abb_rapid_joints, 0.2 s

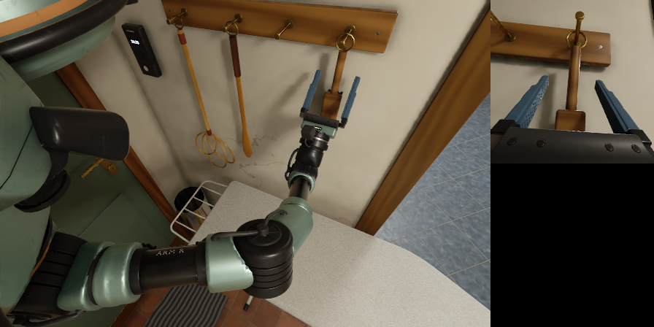R joints 17 89 -120 76 -73 -69 -11, 657 277 1452, 55 56 62, 71 -71 1, 80. Torso joints 846. Camera 329 -171 1788, 11 63 -77, 96 -28 -9
MoveAbsJ [16.9,89.0,-120.2,75.6,-72.9,-68.8,-11.5], vmax, fine, tool0;
g_MoveTo 79.5;
Set_torso [845.7];

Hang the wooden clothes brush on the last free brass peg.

MoveAbsJ [20.1,89.2,-120.8,80.2,-73.6,-70.2,-13.1], vmax, fine, tool0;
